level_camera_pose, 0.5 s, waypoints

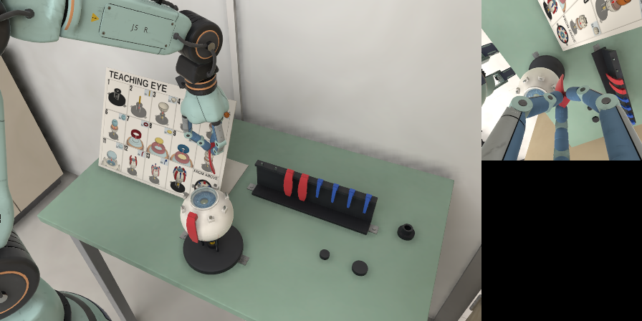R -98 570 640, 0 100 2, 100 0 9, 10, tips 0 -7 145, 14 7 146, -15 8 146. Base. Camera 1646, -4 70 72, 100 6 0
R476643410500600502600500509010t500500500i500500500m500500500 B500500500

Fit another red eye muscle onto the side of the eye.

R455652401497600501591503458000t500504498i487497494m512497495
